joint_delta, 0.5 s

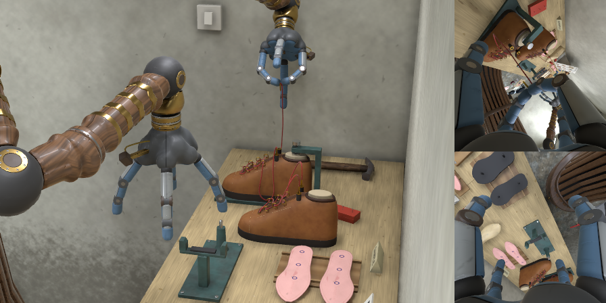R joints 73 61 -103 134 60 -101 -29, 467 -260 1074, 0 0 -100, 0 100 0, 195, tips 0 -110 179, 109 0 179, 0 109 179, -109 0 179. L joints 3 87 117 52 -83 -109 114, 760 373 1130, -12 -73 -67, 98 -20 4, 0, tips 0 7 163, 116 0 177, 0 -9 163, -116 0 177. Torso joints 546. Base. Camera 549 -1652 1790, 3 92 -39, 100 -3 -1

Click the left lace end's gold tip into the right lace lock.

R499501502500501499501500t500500500i500500500m500500500r500500500 L525463602537594534568500t500490491i500500500m499519484r501500500 T499 B500500500
